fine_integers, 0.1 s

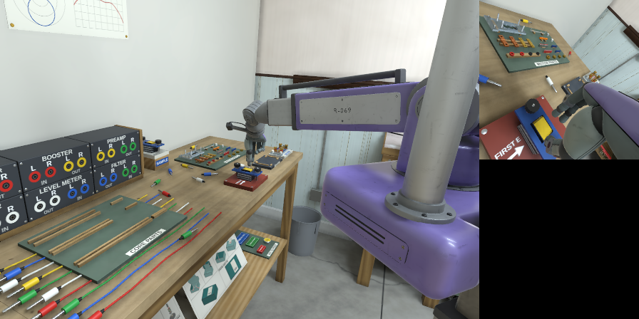R 693 95 89, -1 -1 -100, 89 -46 -1, 30, tips 15 25 122, 24 70 123, 6 70 123, -9 32 79, -18 32 70. Base. Camera -312 568 466, 87 -37 -32, -38 -92 5
69312,9538,8915,26821,16346,-229,3002,1515,2502,12209,2399,7017,12331,626,6992,12310,-896,3175,7862,-1806,3239,7015,0,0,0

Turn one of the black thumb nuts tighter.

69868,10009,8928,22659,21775,23,2981,1528,2493,12207,2393,6952,12348,623,6985,12313,-902,3155,7799,-1742,3217,7006,1,8,3
